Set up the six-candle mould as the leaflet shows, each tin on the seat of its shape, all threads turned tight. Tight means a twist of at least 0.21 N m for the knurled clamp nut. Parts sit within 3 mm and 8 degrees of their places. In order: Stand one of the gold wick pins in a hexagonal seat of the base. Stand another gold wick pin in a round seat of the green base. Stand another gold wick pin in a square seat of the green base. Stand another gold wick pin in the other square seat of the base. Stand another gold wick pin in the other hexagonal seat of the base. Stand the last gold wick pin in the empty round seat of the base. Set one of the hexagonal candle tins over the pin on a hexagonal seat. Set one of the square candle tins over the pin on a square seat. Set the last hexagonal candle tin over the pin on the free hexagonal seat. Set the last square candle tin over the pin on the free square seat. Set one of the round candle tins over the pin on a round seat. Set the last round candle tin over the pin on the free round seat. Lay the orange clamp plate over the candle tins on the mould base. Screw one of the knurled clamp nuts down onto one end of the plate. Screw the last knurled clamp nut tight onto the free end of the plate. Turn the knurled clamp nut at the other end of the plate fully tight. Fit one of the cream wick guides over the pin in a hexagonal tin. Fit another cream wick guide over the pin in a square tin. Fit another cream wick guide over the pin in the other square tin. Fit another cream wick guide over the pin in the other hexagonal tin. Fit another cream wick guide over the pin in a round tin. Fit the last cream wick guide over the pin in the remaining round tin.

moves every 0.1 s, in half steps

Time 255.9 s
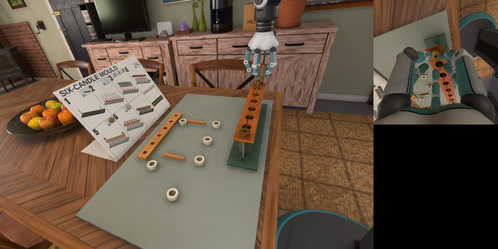C534 R562564436500600500493500400036t500474646i524492647m515521647r485521647l475492647e593426377

R503520499
R503540499
R503546499
R501542498
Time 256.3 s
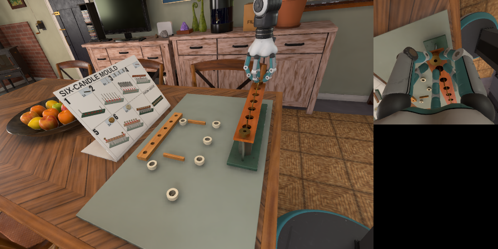C534 R562570436500600500493500400036t500474646i524492647m515521647r485521647l475492647e591429381

R501526498
hold
hold
Rt500501500i498501500m499498500r501498500l502501500
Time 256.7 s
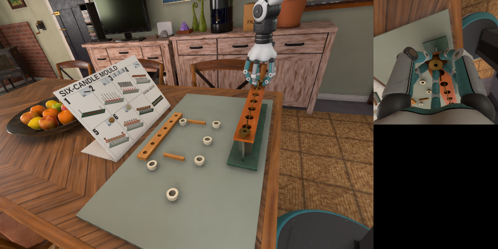C534 R562574436500600500493500400036t500474646i524492647m515521647r485521647l475492647e590430383

Rt500504500i495502500m497496500r503495500l505502500
Rm497496500l505502500
Rt500504501i495502500m497496500r503495500l506502500
Rt500504501i499500500m497496500r503496500l505501500
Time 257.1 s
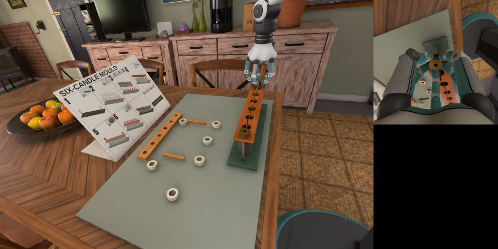C534 R562574436500600500493500400028t500478647i521494647m513518647r487517647l480494647e590430382

Rt500503498i493502497m497495497r504495497l506502497
Rt500507495i487504493m493490493r507490493l511503493
Rt500509494i484505491m491488491r509488491l514504491
Rt500508496i486504493m493490494r508490493l512504493
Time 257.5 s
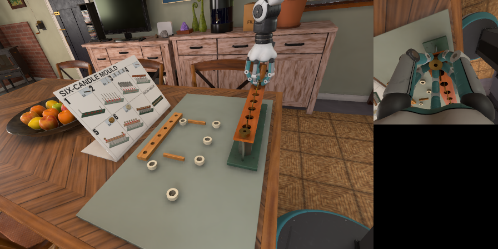C534 R562574436500600500493500400024t500479646i520494647m512516646r488516646l481494646e590431383

Ri487504493m493491494
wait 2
R503500499500542500500t500512494i482505490m490486491r511486490l517506490
R503500499500586500500t500513493i480506488m489485489r512485489l518506489
R503500499500602500500
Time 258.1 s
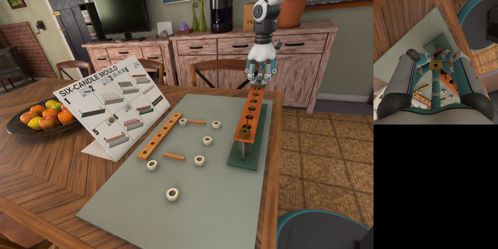C534 R562574436500600500454500411024t500479646i519493646m512515646r489516646l481495646e590431383

R503500499500604500500t500515491i477508485m486483486r513481486l522506486
R502500496500604500500t500517490i475509483m484481484r515479483l525506484
R502500496500604500500t500518489i474509482m483480483r516478482l526506483
R502500496500604500500r516479483
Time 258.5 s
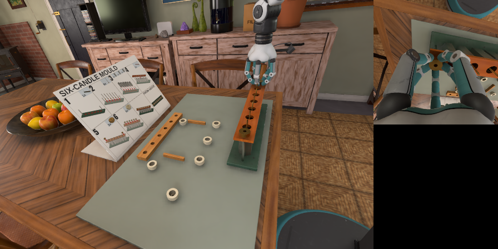C534 R562574436500600500405500470023t500480645i519494646m512515646r488515646l482494646e590431383

R502500496500604500500m484480484
R502500496500604500500
R502500496500604500500
R502500496500604500500
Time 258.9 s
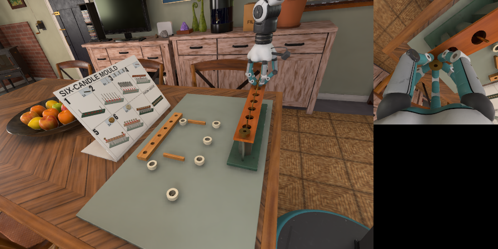C534 R562574437500600501411500545023t500480645i519494646m512515646r488515646l482494646e590431383

R502500496500604500500
R502500496500604500500
R502500496499604502500
R502500496499594502500
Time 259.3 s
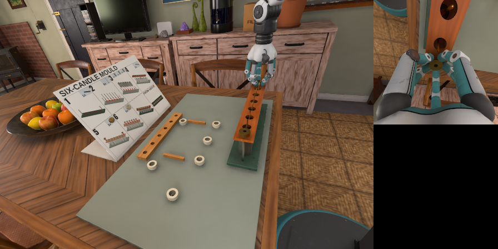C534 R563575437500600500459500591023t500480645i519494646m513515646r489516646l482495646e590431383

R501500498498570499500m482481484l526505484
R499500497498550499500l526503484
R500500496500542500500t500517490i475512483m479483484r513477483l527501484
R502498496502540501500
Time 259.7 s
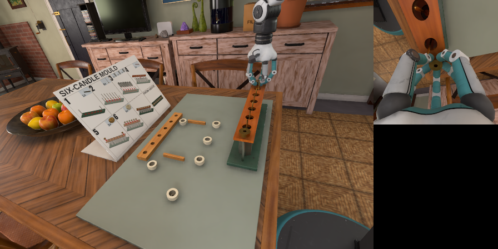C534 R563575436500600500505500600023t500480645i518491646m514514646r491517646l481497646e590431383

R501498498500540500500i476513483r512476483l527499483
R501500498500540500500i476514483m477484483r511475483l528498483
R501500498500500500500i477516483m476485483l528495483
R501500498i478519483r508474483l529493483
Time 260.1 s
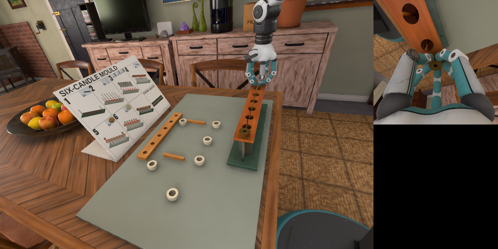C534 R563575437500600500516500599023t500480645i517490645m514514645r492517646l481498646e590431383

hold
Ri478519483m476485483r508474483l529493483
hold
Ri479520483m476485483l530492483
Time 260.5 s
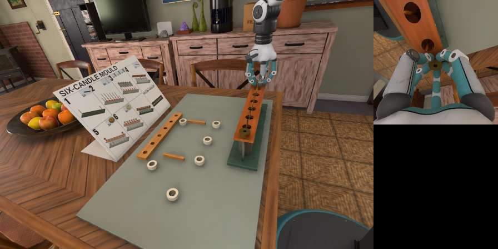C534 R563575437500600500515500599023t500480645i517491646m513514646r492517646l481497646e590431383

R502500496500508500500
R501500498500522500500i479521483m480483484r507473483l530491483
R501500498500532500500
R501500498500532500500i479523482m481482484r505472483l530490482
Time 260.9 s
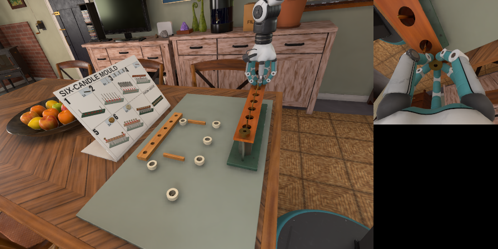C534 R563575436500600500529500596023t500480645i517490646m511516646r492517645l481496646e590431383

R501500498500524500500
R501500498502514501500i480525482m480482483r504471483l526502483
Rt501517490i482525483m480481483r504469482l517514488
Rt501517490m481481482l517516488
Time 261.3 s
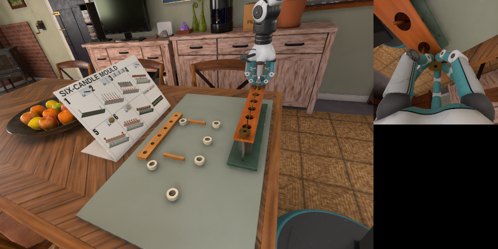C534 R562575436500600501535499593023t500481645i516491645m511516646r492519646l488484644e590431382

Rt501516490m482480482r503467481l517517488
Rt501511494i488517490m488486490r503477488l512509492
Rt500502499i497504498m497496498r501494498l503502498
R504498500t500499500i500499500m499500500r500499500l500499500
Rt500499500i501500500m499500500r499500500
Rm499501499l500500499
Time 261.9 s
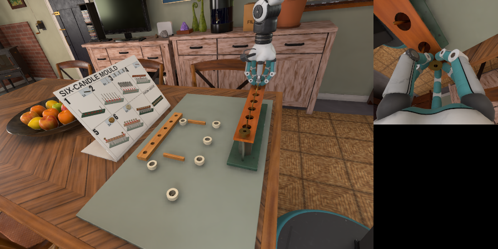C534 R562574436500600501537499593027t500479645i517489646m513517647r492521647l486484645e590430382

Rt500500499i501502499m499501499r498500499l500500499
Rt500498499i502501499m500502499r497501499l498500499
hold
Rt500498500i502502499
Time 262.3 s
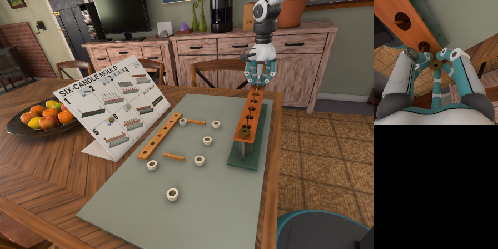C534 R563574436500600500537500593031t500477644i520489645m513519646r489521646l485483643e590430382

Rt500500501r500501500
Rt500501500
R499492497t500498500i504499500m503503500r497503500l494500501
R494464494t500495501i506500501m504504501r495503501l491503502
R480446487i506500502r495502501l490505503
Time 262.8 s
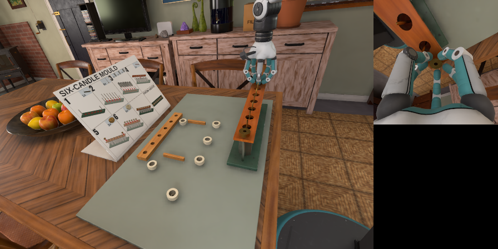C534 R562571436500600500537500593036t500475645i523490645m515521646r487524646l480484644e591429380

R449462468t500496502r496500501l493505502
R423492453t500498501i503501501l496504501
R413522447m501501500
R413538447t500499500l498501500
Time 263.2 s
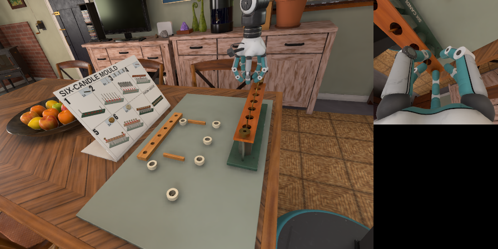C534 R550566429500600501537499593041t500471647i527491647m517523647r483524647l473490646e585427374

R415544447l499501500
R417544448499500502500
R416544449
R416546449
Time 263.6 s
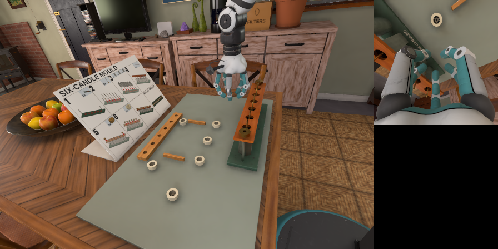C534 R531576417501600500537499593043t500470647i528491647m517524647r483524647l472491646e572434374

R423552453
R437558461
R461562476
R483556489
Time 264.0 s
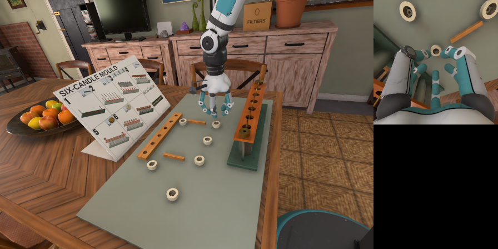C534 R514589407501600500537499593043t500470647i528491647m517524647r483524647l472491646e560443373

R497532496
hold
hold
hold
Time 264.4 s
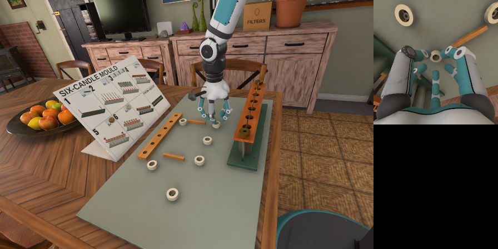C534 R514593407500600500537500593043t500470647i528491647m517524647r483524647l472491646e558446374

R502502501
hold
hold
R504516502
R504532502t500502500i498500500m499499500r501498500l501500500
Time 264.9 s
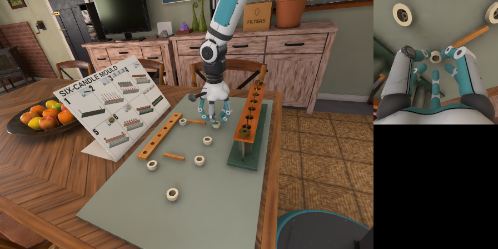C534 R514595407500600500537500593043t500470647i528491647m517524647r483524647l472491646e558447375

R504538502t500502499i498501499m499498499r501498499
R502534501t500505498i493502497m496494497r504494497l506502498
R503520499t500502500i498501500m499498500r501499500l502501500
Rt500502499i497501499m499498499r502498499l502501499
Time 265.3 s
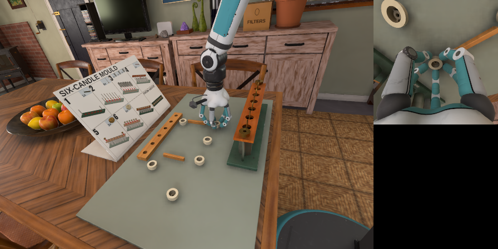C534 R514601407500600500537500593035t500474646i524492646m515520645r485520646l475492646e555451377

Rt500504499i494502498m497496498r504495498l505502498
R502502501t500501501i500500501m500500501r500500501l501500501
Rt500502502i499500502m498498502r501499502l503501502
Rt500497502i504499502r498503502
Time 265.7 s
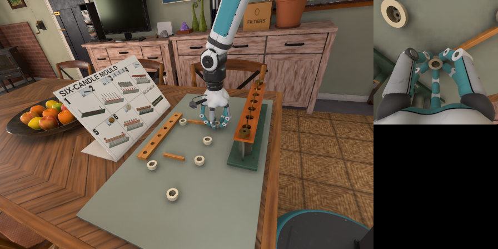C534 R514601407500600500537500593031t500476647i523493647m514519646r486519647l478493647e555451377

Rt500497500m498497500l504501500
Rm497496500l505502500
Rt500506498i494502498m497496498r504495498l505502498
Rt500510497i488503495m494493495r507490495l509503495
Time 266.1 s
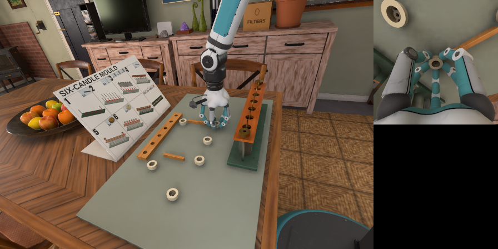C534 R514601407500600500537500593032t500474646i524492647m513517647r485520647l480493648e555451377

Rt500512496i486504494m492490493r509488494l512504493
Rt500508497r506491495l512504493
hold
hold
Rl511504494
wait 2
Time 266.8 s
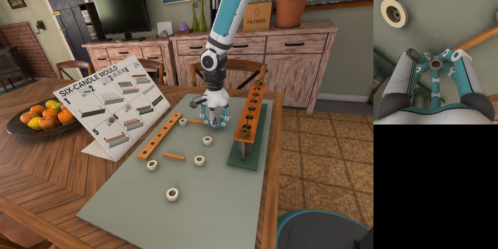C534 R514601407500600500537500593026t500478646i521494646m513517646r488517645l481493646e555451377

R510470503
R519442506
R541428516
R559430526
